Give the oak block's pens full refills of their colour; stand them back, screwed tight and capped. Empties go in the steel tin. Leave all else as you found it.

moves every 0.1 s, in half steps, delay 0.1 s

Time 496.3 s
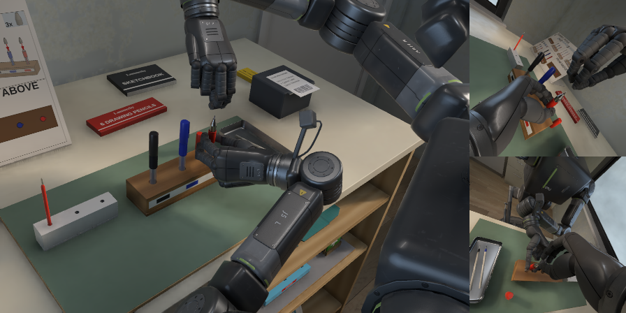C536 R503598422501600499538499408004t516537624i524557625m506556625r490540566l479539560e563567451 L503620422453521586588500548008t515465625i524442625m506442625r490457556l478458551e507638333

R499498502500512502500t499493500i500506500m500507500e509492504 Lt500495498i499503499m500502499
R496498509500528500500 Lt500501500i500499500m500499500
R494496518500548500500 Lt500501500m500499500
R492498527500564500500 Lt500501500i500498500m500498500
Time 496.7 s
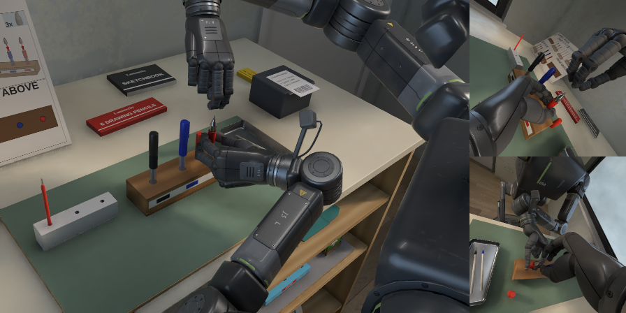C536 R502598424500600500525499403016t515531624i524562625m506563625r490540566l479539560e565566452 L503620421453521586588500548011t516466625i524441626m506440626r490457556l478458551e507638333

R489498532500574500500 Lt499502500i500498500m500498500
R487498532500580500500e561496520 Lt499506500i500495500m500494500r500501501l500501501
R487496530502582500500 Lt499507500i500493500m500493500r500500503
R489496530502580500500 L501496496i500495500m500495500r500501504l500501504
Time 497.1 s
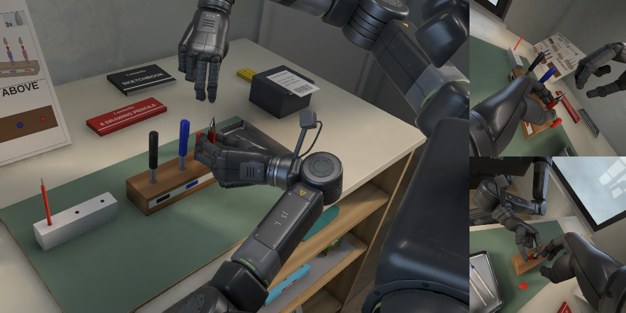C536 R499598432501600500466500406018t515530624i524563625m506563625r490540566l479539560e578566457 L503620421453521586588500548021t515472625i524436626m507435626r490458557l478459551e507638333

R489498530500576502500 L505496488t500502500r500501503l501501503
R490498527500570502500e548494509 L509494479r500502506l501501506
R493496520500554502500e534488504 L514492472
R495496512500536500500 L515490469r500501505
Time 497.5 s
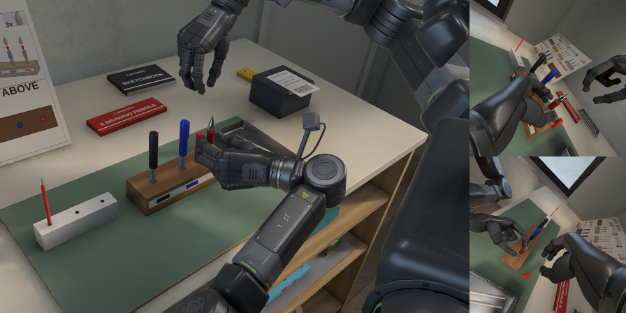C536 R497599437501600500429500430018t515530624i524563625m506563625r490540566l479539560e586565458 L504620419453521586588500548026t515474625i524433626m507433626r490459562l478461556e507639333

R497498505500518500500 L514492474r500500502l500500502
L511494479
L507496486r500500501
hold
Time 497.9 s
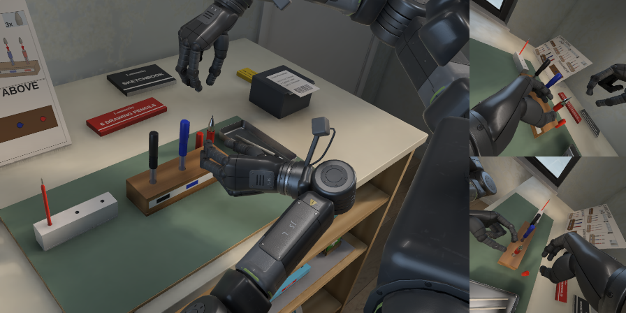C536 R496598438501600499421500439018t515530624i524563625m506563625r490540566l479539560e589564458 L507618414453521586588500548026t515474625i524433626m507433626r490459566l478461559e507640331

R501496496
hold
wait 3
L496498507t500498500i500501500m500502500
L488500517
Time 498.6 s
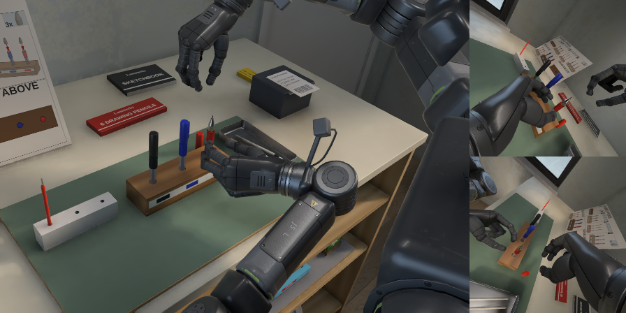C536 R496598438501600499421500438018t515530624i524563625m506563625r490540566l479539560e589564458 L507619414453521586588500548026t515474625i524433626m507433626r490460566l478461559e507640331

L484502527
L484504527i500501500e497492513
L487504522
L489502515
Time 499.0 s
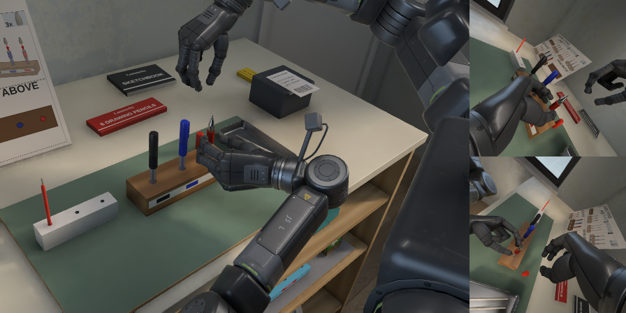C536 R496598438501600499421500438018t515530624i524563625m506563625r490540566l479539560e589564459 L504620420453521586588500548022t515472625i524434626m506435626r490460566l478461559e507639333

L496498507
hold
hold
hold
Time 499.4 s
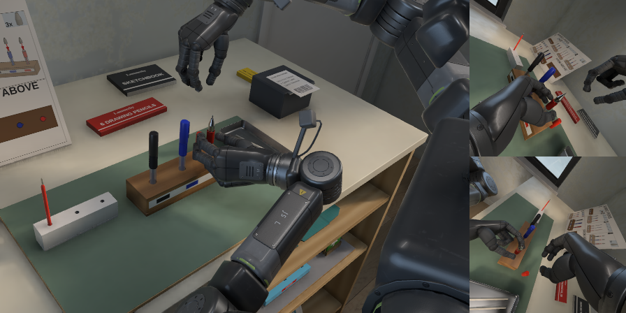C536 R496598438501600499421500438018t515530624i524563625m506563625r490540566l479539560e589564459 L503620422453521586588500548022t515472625i524435626m506435626r490460566l478461559e507638333

Lt500493500i500506500m500506500
hold
Lt500493500i500506500m500506500
Lt500495499i500507499m500506499
Lt501493498i500503499m500503499
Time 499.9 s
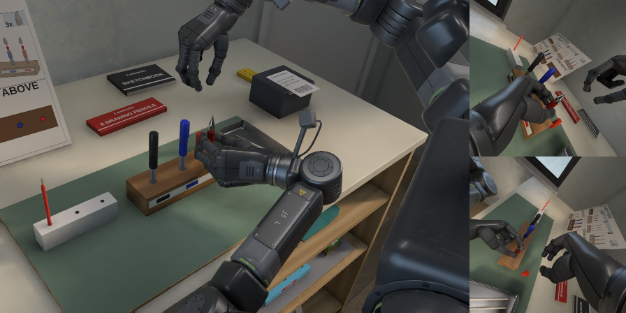C536 R496598438501600499421500438018t515530624i524563625m506563625r490540566l479539560e589564459 L503620422453521586588500548012t515467626i524440626m507440626r490460566l478461559e507638333

Lt501486495i499505498m499505497r500500497l501500498
Lt502479492i498507497m499507496
Lt502479492i498509496m499509495r500500497l501499497
Lt502481493i498511496r500500497
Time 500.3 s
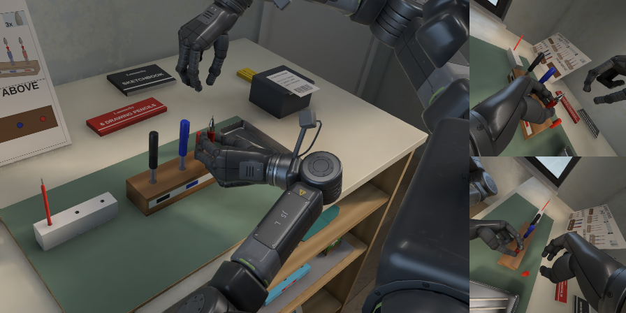C536 R496598438501600499421500438018t515530624i524563625m506563625r490540566l479539560e589564459 L503620422453521586588500548009t515464624i524440626m506440625r490460564l479461557e507638333

Lr500500497l501500498
Lr500500497l500500498
hold
Lr500499497l500500498
R501498496500504500500
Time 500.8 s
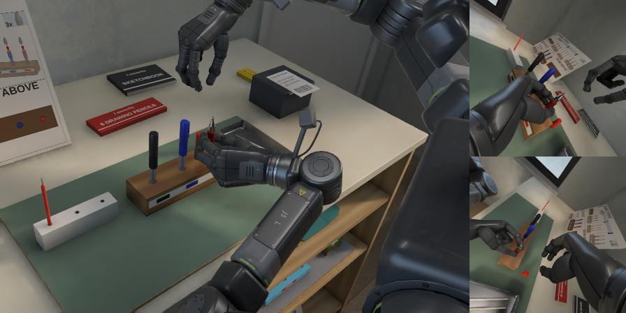C536 R496598438501600499421500438018t515530624i524563625m506563625r490540566l479539560e589564458 L503620421453521586588500548009t515464624i524441625m506440625r490460560l479460554e507638333

R502498491500516494500 Lr500499497l500499498
R504498484500530484500
R508498475499550473500e496468491
R510498467498566466500e486454485 Lr500499499l500499499
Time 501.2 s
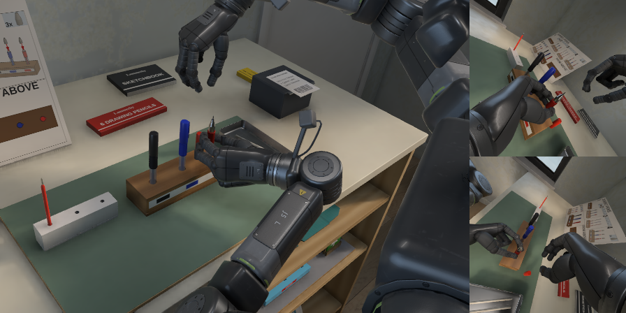C536 R497598437506600499415504447018t515530624i524563625m506563625r490540566l479539560e589563458 L503620422453521586588500548009t515464624i524441625m506440625r490459557l478459552e507638333

R512498464496576460500e479448481
R512500464498580457500
R512500466498582457500
R512502466498582457500
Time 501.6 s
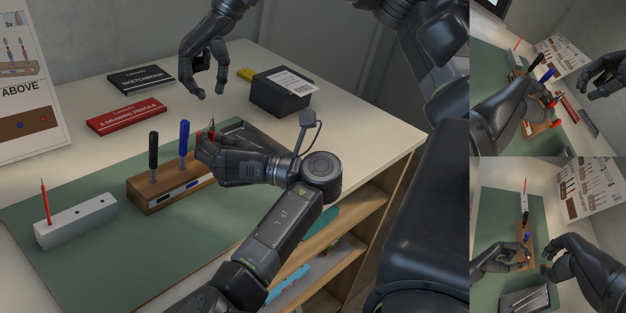C536 R500599430529595488404529493018t515530624i524563625m506563625r490540566l479539560e585553455 L503620421453521586588500548009t515464624i524441625m506440625r490458557l478458551e507638333

R512500466498582457500e460460471 L500498498
R515500467496582458500e464462470
R514500472495584464500e473470476
R509500479495586472500e488480484
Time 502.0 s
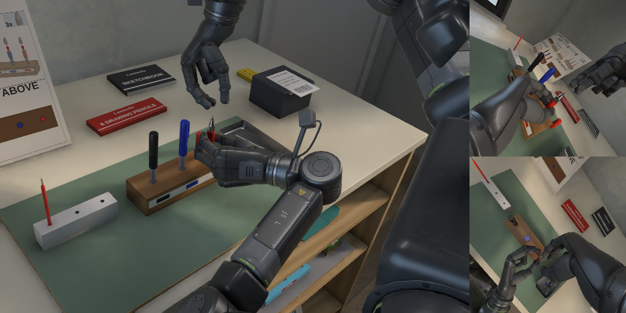C536 R503599423543583464428555542018t515530624i524563625m506563625r490540566l479539560e577545449 L503620422453521586588500548009t515464624i524441625m506441625r490458557l478458551e507638333

R505498488496590484500e504482491
R501498498499592494500e520484497
R498496500500592500500
R498498499500592500500
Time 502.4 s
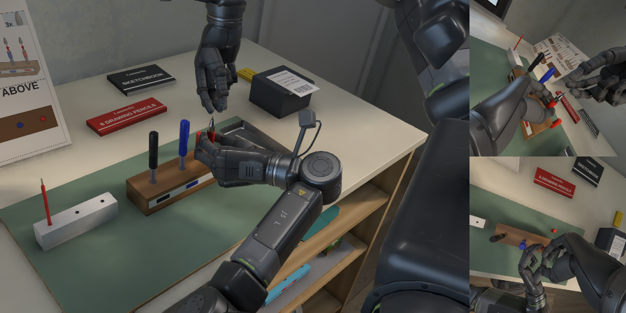C536 R504599420522577440473564572018t515530624i524563625m506563625r490540566l479539560e578541447 L503620422453521586588500548009t515464624i524441625m506441625r490458557l478458551e507638333

R497500497500592500500
R499498494500592500500e518492499
R499498494500588500500
R499500494500582500500
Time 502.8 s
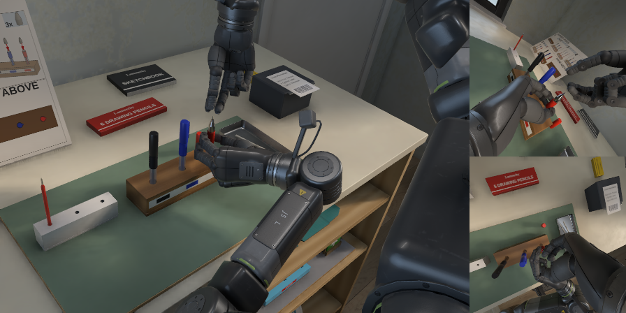C536 R502599420481577439522564573018t515530624i524563625m506563625r490540566l479539560e582539447 L503620422453521586588500548009t515464624i524441625m506441625r490458557l478458551e507638333

R499512494500558500500
R499524494500534500500
R499528496
R500524498500504500500
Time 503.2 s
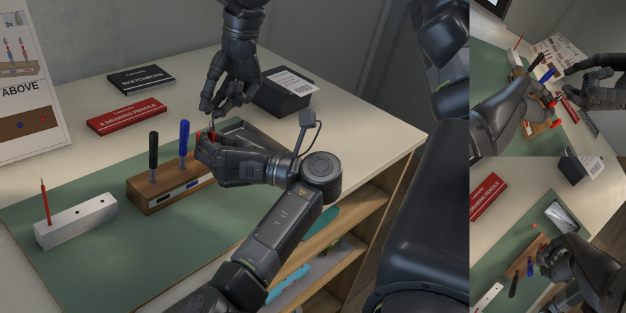C536 R500602419457577452551564557018t515530624i524563625m506563625r490540566l479539560e583537446 L503620421453521586588500548009t515464624i524441625m506441625r490458557l478458551e507638333

R501522498
R501524496
R501522496
R500520498500492500500i499502501m501502501
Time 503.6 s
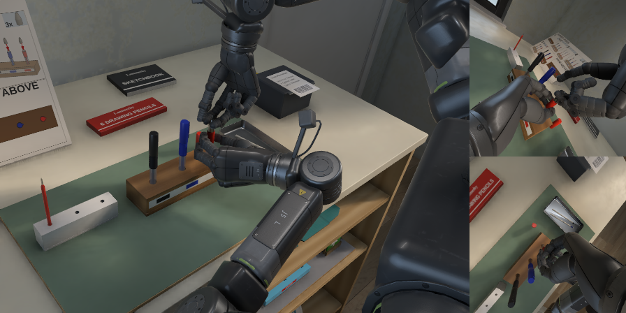C536 R500607419456576453552564556016t515530624i524562625m506562624r490540566l479539560e582539447 L503620422453521586588500548009t515464624i524441625m506441625r490458557l478458551e507638333

R501516498500452500500m501504502e494516508
R503512497500408498500i500506502m501507503e489526513
R503510497501384498500i500508502m502508504e483532515
R503510497500378500500i500509502m502510504e478532512
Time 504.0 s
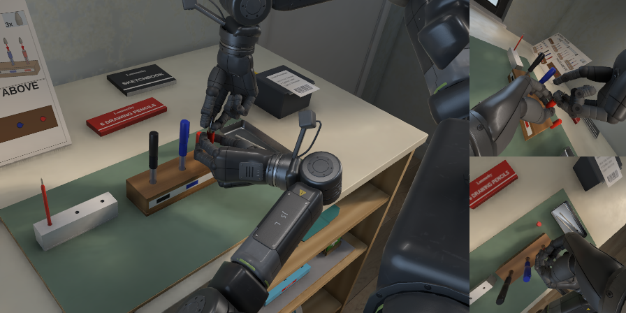C536 R501608419472577442532564570012t515530624i523558624m505558623r490540566l479539560e581541448 L503620421453521586588500548008t515464624i524441625m506440625r490458557l478458551e507638333

R505510497500376500500i500510502m502511504
R505510497500376498500i500511502m503512504
R506512499500376498500m503513504e468526502
R504512501500384498500i499512503m503513504e471520499
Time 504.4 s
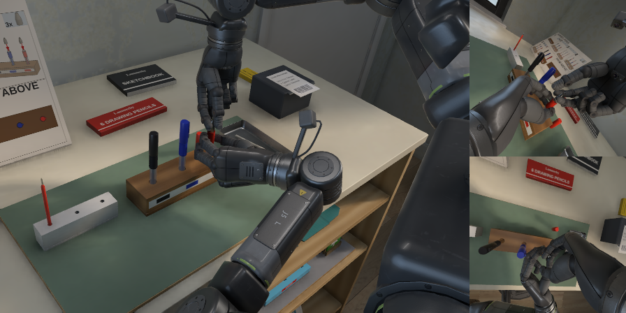C536 R504608419525577442469564571014t515530624i524559624m506559624r490540566l479539560e576547449 L503620421453521586588500548008t515464624i524441625m506440625r490458557l478458551e507638333

R504512501500424498500m503514505
R504512499500468498500i499513503m503515505
Ri499514503
Rm503515505
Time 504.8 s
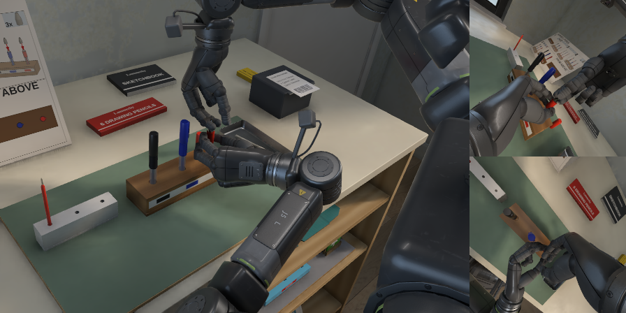C536 R505608420552578464436563544014t515530624i523560625m506560624r490540566l479539560e571549449 L503620421453521586588500548009t515464624i524441625m506440625r490458557l478458551e507638333

Ri500515503m503516505
R504510499500474498500
R502506501499428496500i500515502m503517504
R502500501501392496500i500515502e469514493 Lt501482493i497512496m500509497r499499499
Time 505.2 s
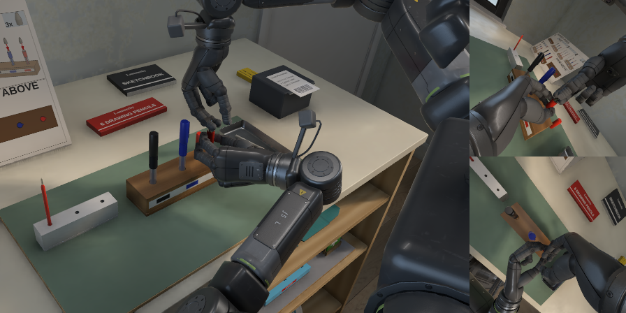C536 R505608420553578467434563541016t515530624i523561625m506562625r490540566l479539560e571549449 L503620422453521586588500548009t515464624i524441626m506440625r490458557l478458551e507638333

R500496502501380496500
R499496502501382498500e478508493
R499498502500386498500i499509501m502510502
R498500500500392498500i499507501m502508502
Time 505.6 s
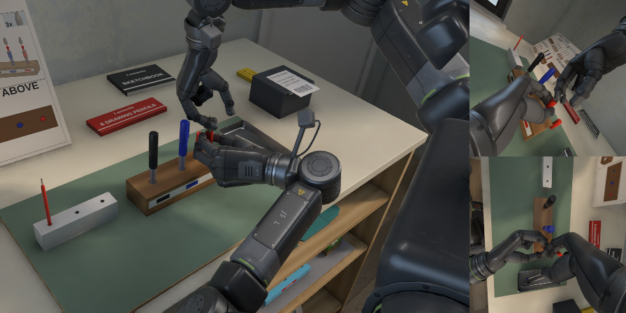C536 R506606423562577515425564483023t515530624i524568626m507568627r490540566l479539560e566551447 L502620422453521586588500548009t515464624i523440626m507440625r489457556l478458551e507638333

R496502499500392498500i499505500m502506501e492510500
R495502497500392498500i499503500m502505501
R495502495500394500500i499502500m501504501
R495502495500394500500m501503501e506510507
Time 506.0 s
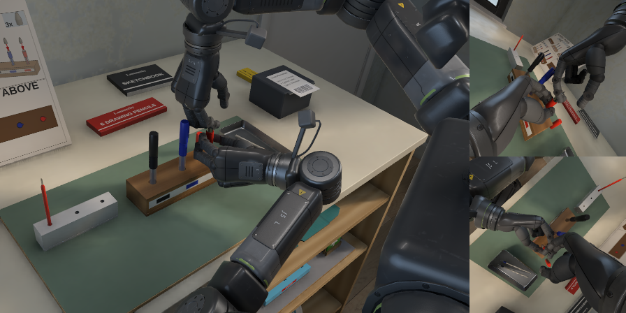C536 R504606426536576554457565437023t515530624i524569626m507569627r490540566l479539560e565553447 L503620421453521586588500548008t515464624i523440626m507440625r489457556l478458551e507638333

R497502495500392498500i499501500m501502501
R497500495500392498500i499501500m501502501
R497500495500392498500i499500500m501502501e516514513
R497500497502394500500i499499501m501502501
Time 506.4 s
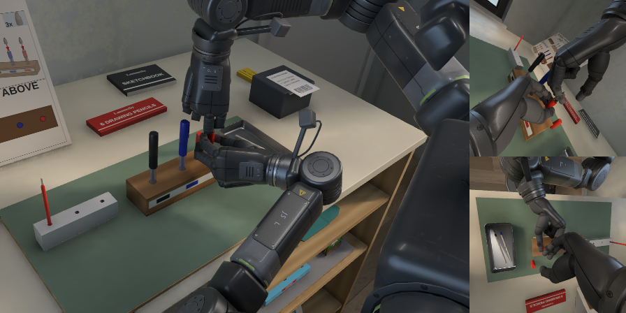C536 R501606426490576564511564424022t515530624i524567626m507566626r490540566l479539560e566556449 L503620421453521586588500548008t515464624i523441626m507440625r489457556l478458551e507639333

R499500494502394500500m501501501
R499502494501396498500i499498500m500501500e522518515
R499500494500394498500i500498499m500501500
R499500494500416498500i500498499
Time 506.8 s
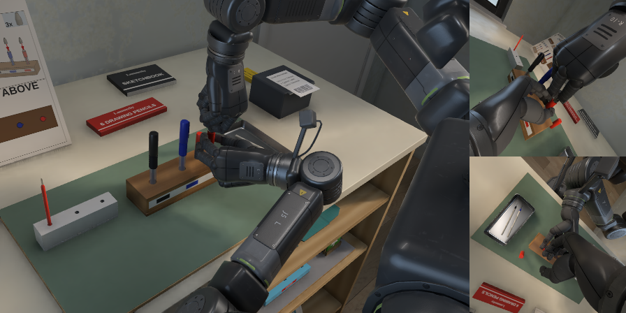C536 R499606424450576541559565452020t515530624i523566627m507565626r490540566l479539560e571559452 L503620421453521586588500548008t514464624i523441626m507440625r489457556l478458551e507638333

R499500496500456500500m500501500
R499498496502486500500
Ri499498499
hold
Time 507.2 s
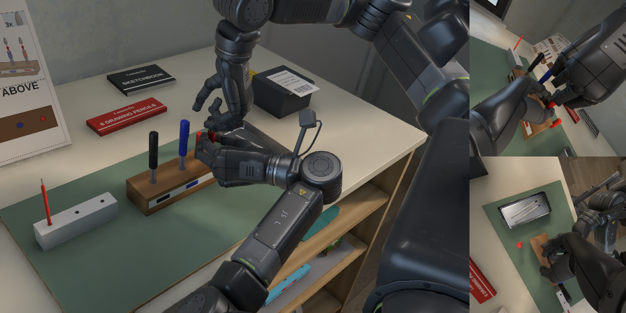C536 R499607423438576519573565477019t515530624i524565626m506564626r490540566l479539560e573561454 L503620422453521586588500548008t514465624i523442626m507441625r489457556l478458551e507638333

hold
R501488498i499498500m501501500
R501478498
R501474498i499497500m501500500
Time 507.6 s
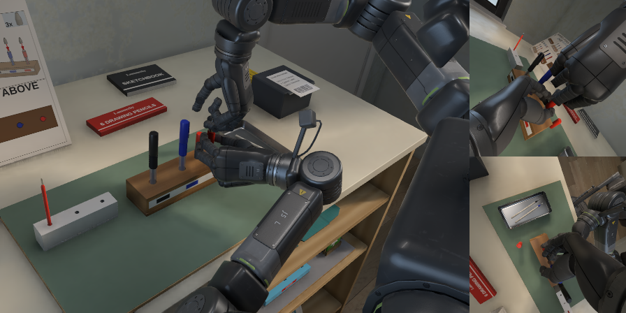C536 R499606423439576520573564477019t515530624i524564625m506565626r490540566l479539560e573561454 L503620422453521586588500548008t514465624i523442626m507441625r489457556l478458551e507638333

R501480498500508500500
R501488498500548500500i501500500m500499500e491482490
R500494500500592500500i501501500m499499500e480476485
R502498500500616500500m499499500
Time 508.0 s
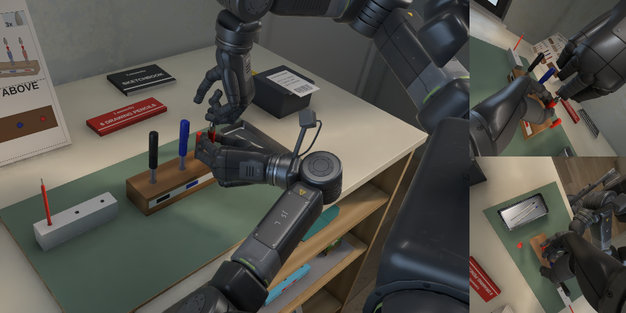C536 R499602423441576527569565468018t515530624i523562625m507565626r490540566l479539560e572558453 L503620422453521586588500548008t514465624i523442626m507441625r489457556l478458551e507638333

R502500500500622502500i500501500e473482482
R504500501500622502500
R504498501500622502500e482482484
R506498499500622502500
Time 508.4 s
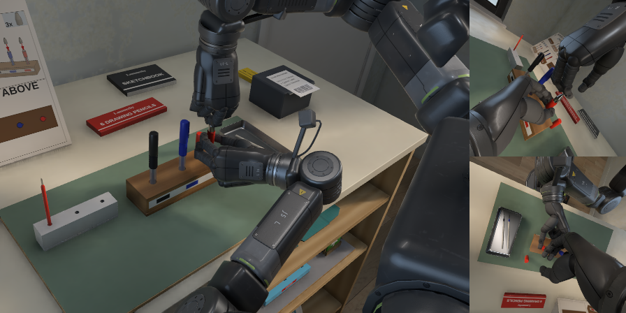C536 R501603425480576562523565427018t515530624i524563625m506564626r490540566l479539560e567554449 L503620421453521586588500548008t514465624i523442626m507441625r489457556l478458551e507638333

R503498497500620502500e488482486
R503498497499622502500
R505498497500622502500
R505498495500622500500e505488497
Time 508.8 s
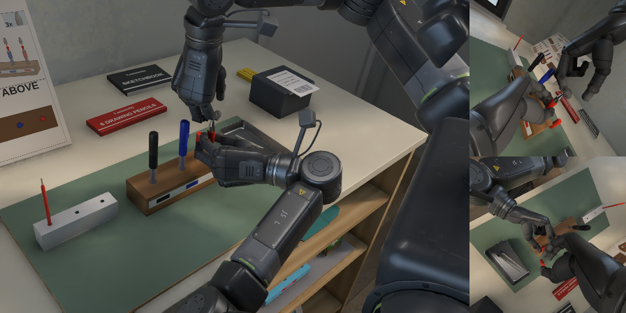C536 R504603425539577551453564440018t515530624i524563625m506564626r490540566l479539560e565551447 L503620421453521586588500548008t514465624i523442626m507441625r489457556l478458551e507638333

R503498495500622500500
R502498493500622502500
R502498493500622502500e524486504
R502498493500622502500
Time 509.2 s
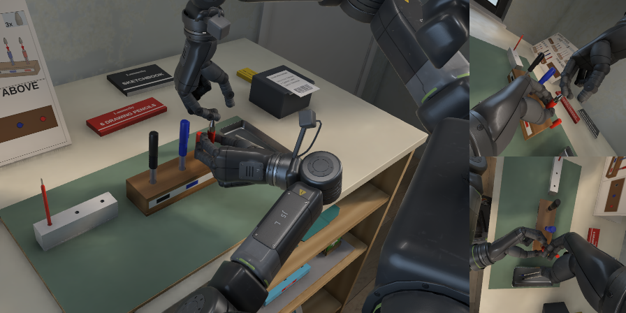C536 R505603423563577510424564488018t515530624i524563625m506564626r490540566l479539560e566549447 L503620421453521586588500548008t514465624i523442626m507441625r489457556l478458551e507638333

R500498494500624500500
R499500494500622500500e532484504
R499498494500622500500
R499496494500622502500e537478501
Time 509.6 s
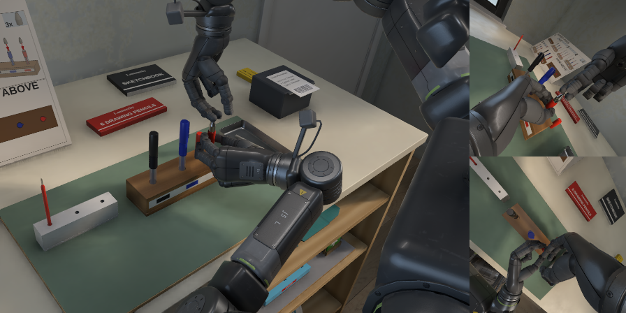C536 R505603420549577458442564550018t515530624i524563625m506564626r490540566l479539560e573546448 L503620422453521586588500548008t514465624i523442626m507441625r489457556l478458551e507638333

R499498494500622500500
R497498497500622500500e532474494
R495500497500622500500
R496506499500620500500e518488498
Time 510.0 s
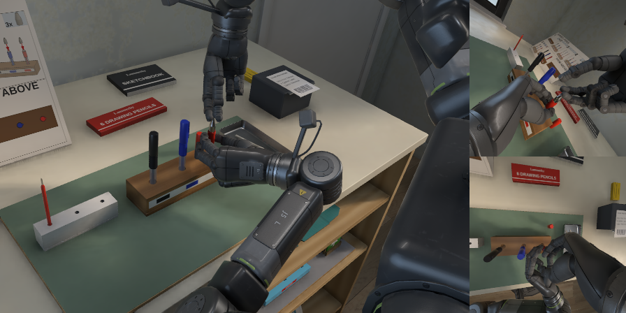C536 R503603419500577436499564577018t515530624i524563625m506564626r490540566l479539560e580541447 L503620422453521586588500548008t514465624i523442626m507441625r489457556l478458551e507638333

R498512499500614500500
R500516498500574500500
R500514498500522500500
R501510498500458500500
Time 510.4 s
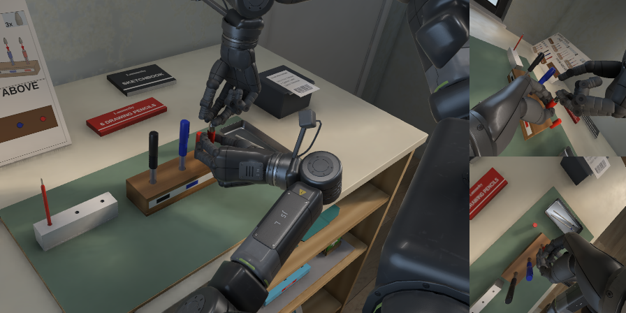C536 R500605419457577452550564558018t515530624i524563625m506563625r490540566l479539560e582538446 L503620422453521586588500548008t514465624i523442626m507441625r489457556l478458551e507638333

R501504498500408500500m501501500
R504502499500382498500i500502500e483532515
R504502499501376498500m501503501
R503500497502376500500i500503501
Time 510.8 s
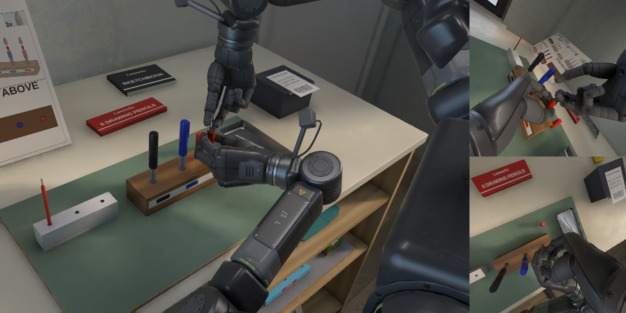C536 R502607419492577436509564576016t515530624i524562625m506561624r490540566l479539560e579544449 L503620422453521586588500548008t514465624i523442626m507441625r489457556l478458551e507638333

R503500497500376500500m501504501e468524502
R504502501500376500500i500503501 Lt502482494i499510496m499509496
R502502501500376500500m501505502e466518496
R502502501500376500500i500503501m501505502
